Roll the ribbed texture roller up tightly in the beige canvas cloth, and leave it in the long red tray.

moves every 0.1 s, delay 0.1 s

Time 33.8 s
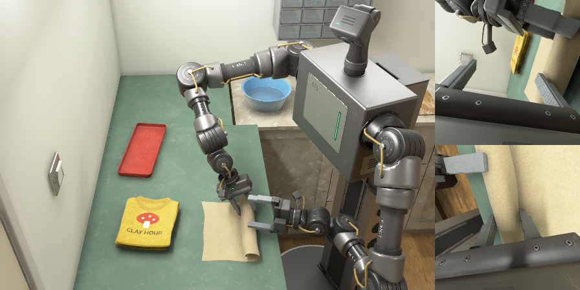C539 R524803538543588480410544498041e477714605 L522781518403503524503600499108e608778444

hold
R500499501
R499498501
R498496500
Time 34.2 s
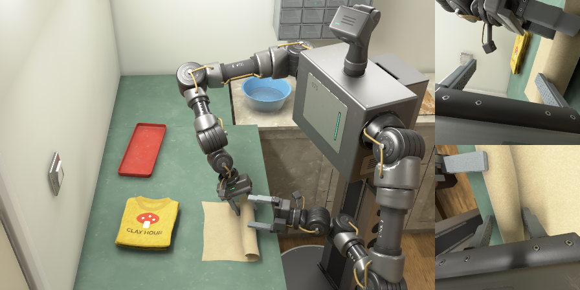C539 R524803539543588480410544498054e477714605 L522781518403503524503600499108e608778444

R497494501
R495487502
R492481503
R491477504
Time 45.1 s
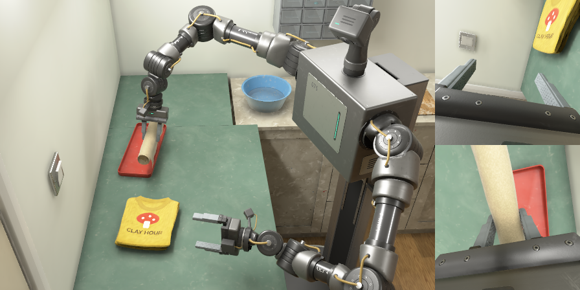C539 R434779610488597480401490510042e485687661 L482766485403503524503600499109e589749422

R470512536
R473511529
R476510524
R483507517
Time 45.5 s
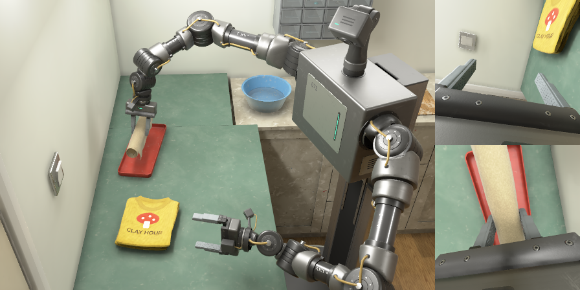C539 R422783623488597481401490511042e484692661 L481766485403504524503600499109e589749422

R489504511
R495501505
hold
hold
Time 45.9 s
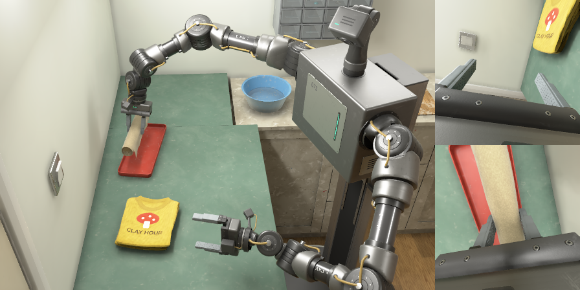C539 R418785627488597481401490511042e483694658 L481766485403503524503600499109e589749422

R500499500
hold
hold
hold
R501500500
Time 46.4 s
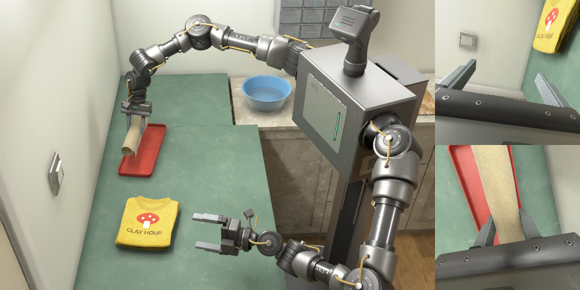C539 R418785627488597481401489511042e483694658 L482766485403503524503600499109e589749422

R501505500
R500512500
R500521500
R500527500
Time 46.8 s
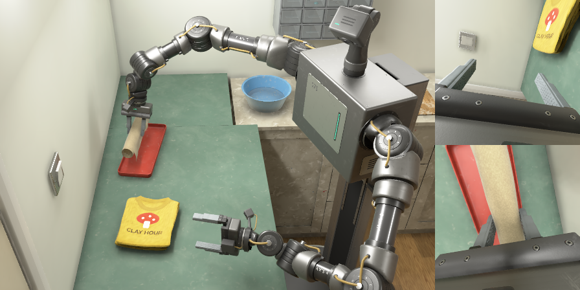C539 R418788627488597481401490511042e483696657 L482766485403503524503600499109e589749422

R503527499
R506523499
R511516498499501501500
R514512498
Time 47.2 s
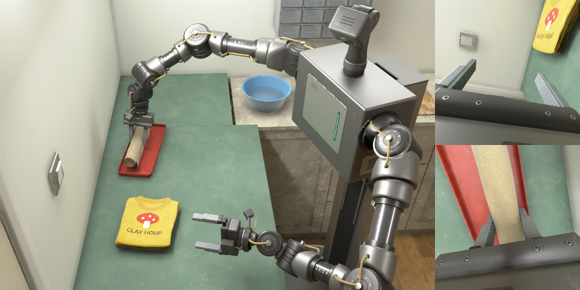C539 R419799627488597481401490511042e482702656 L481766485403504524503600499109e589749422

R513509499500500500500
R511508499
R507507499
R505505499500500500516
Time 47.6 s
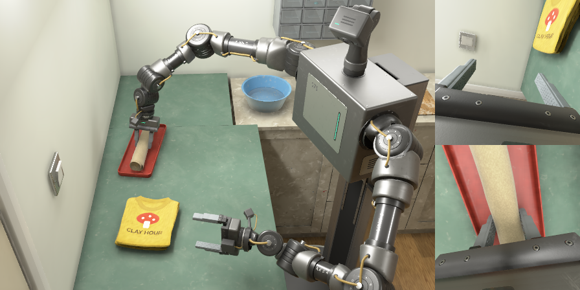C539 R424803626487597481401489511042e484704660 L482766485403503524503600499109e589749422

hold
R501500500
hold
hold
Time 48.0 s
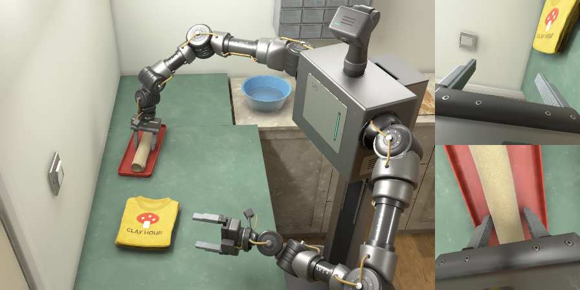C539 R425804626487597481401489511058e484705661 L482766485403503524503600499109e589749422

hold
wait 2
R501495501
R502489502500500500503
R503481504e504486508
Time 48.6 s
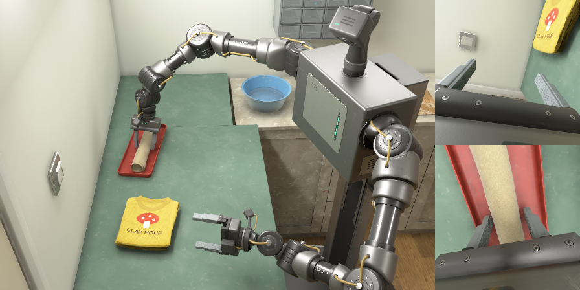C539 R425803627487597481401489511058e484705661 L482766485403503524503600499109e589749422

R505474504500500500514e505482511
R511470501501500502500e510481516
R518469497501500504512e514480522
R526470491502500507500e518483527
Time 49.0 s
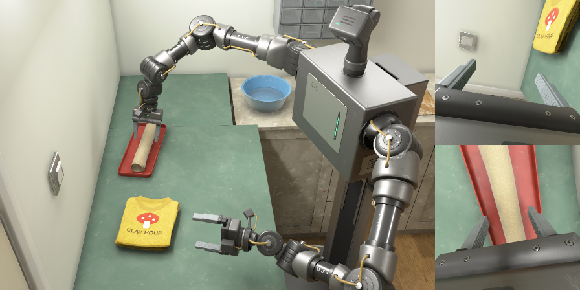C539 R428793627485597481401487511079e487698666 L482766485403503524503600499109e589749422

R532471486503500508506e518486525
R535472483503500509500e517488522
R533474483503500509500
R527480486503500507500
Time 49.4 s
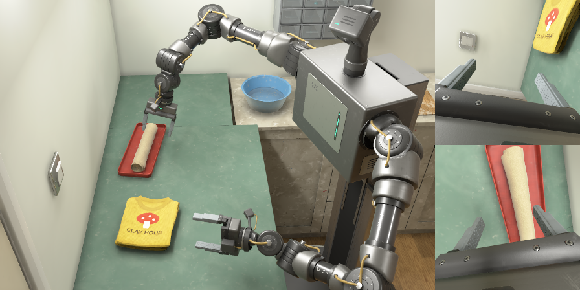C539 R441781622474595485404475511090e494692676 L482766485403503524503600499109e589749422

R518487490502500504500
R509494495
hold
R500501500500500500500
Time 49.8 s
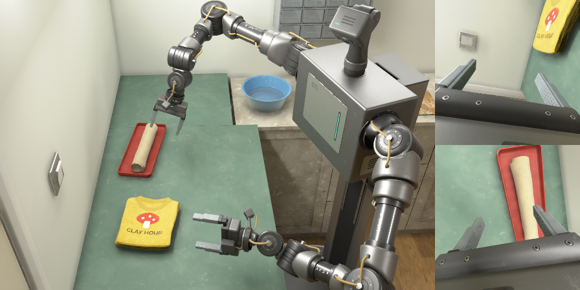C539 R447776619468594487405470510090e496690678 L482766485403503524503600499109e589749422

hold
hold
hold
hold
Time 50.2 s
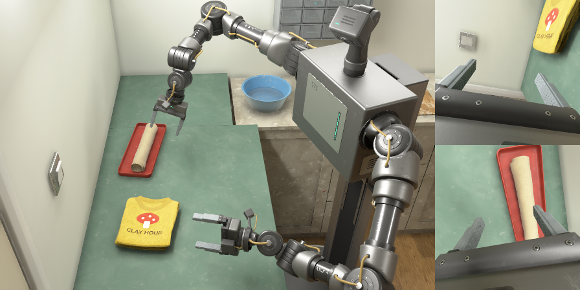C539 R447776619468594487405469510090e496690678 L482766485403503524503600499109e589749422

hold
hold
hold
hold
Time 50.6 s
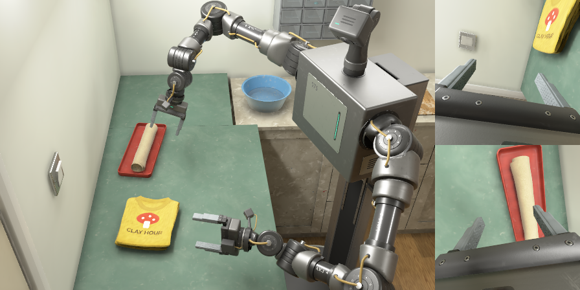C539 R447776619468594487405469510090e496690678 L482766485403503524503600499109e589749422

hold
hold
hold
hold
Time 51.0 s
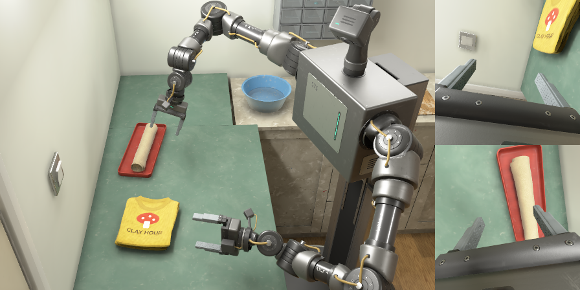C539 R447776619468594487405469510090e496690678 L482766485403503524503600499109e589749422

done
